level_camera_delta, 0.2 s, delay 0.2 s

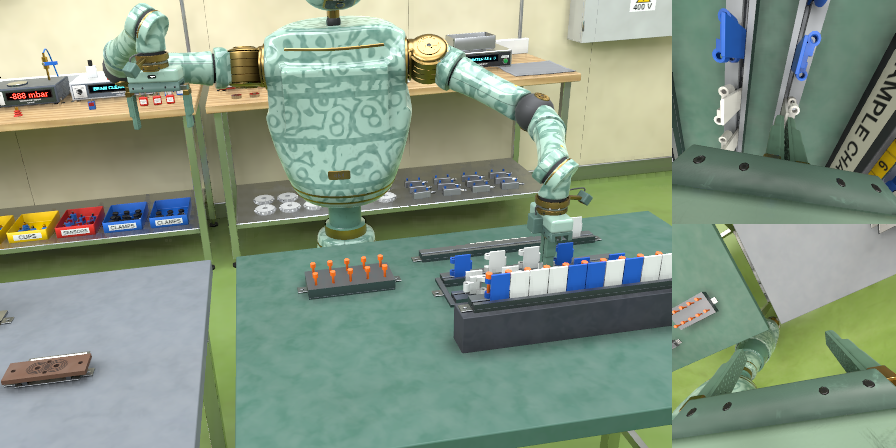R -405 351 1391, 0 100 0, -100 0 6, 110. L 424 665 1237, 0 100 1, 14 1 -99, 3. Camera 1590, -2 41 91, 100 6 0

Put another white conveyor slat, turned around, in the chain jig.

R500500500500500500500 L501447504500522500497
